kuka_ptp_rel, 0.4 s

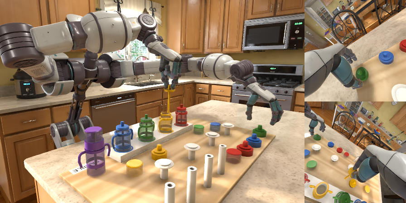R joints 136 34 -85 108 71 -89 73, 732 -21 272, 1 0 -100, 100 0 1, 0, tips 21 44 153, 24 70 155, 8 56 79. L joints 128 43 -102 67 82 -53 29, 984 354 95, 0 0 -100, -100 0 0, 80, tips 21 -8 154, 34 -108 155, 9 -108 155. Torso joints 405. Base. Camera 1218 -667 373, -65 73 -21, 74 67 0

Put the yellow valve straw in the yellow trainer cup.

R: PTP_REL {A1 0.57, A2 -4.59, A3 0.02, A4 5.60, A5 0.47, A6 -3.38, A7 9.67}
R: GRIP(0.6)
L: PTP_REL {A1 -0.10, A2 -0.09, A3 -0.03, A4 -0.09, A5 -0.01, A6 0.04, A7 0.01}
L: GRIP(80.2)
